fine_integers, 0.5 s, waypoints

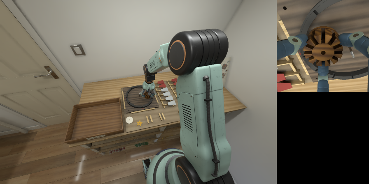R 497 19 961, 0 -1 -100, 69 72 -1, 49, tips 0 -32 146, 29 17 146, -28 17 146. Base. Head -12 50. Camera 44 194 1561, 63 -13 -77, -21 -98 0
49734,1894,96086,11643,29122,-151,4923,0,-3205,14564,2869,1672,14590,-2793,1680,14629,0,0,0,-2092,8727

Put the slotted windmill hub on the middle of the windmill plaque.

56073,7521,94973,15654,27144,14,3453,0,-738,13513,-274,-133,12916,490,-250,12772,33,57,8,-2092,8727
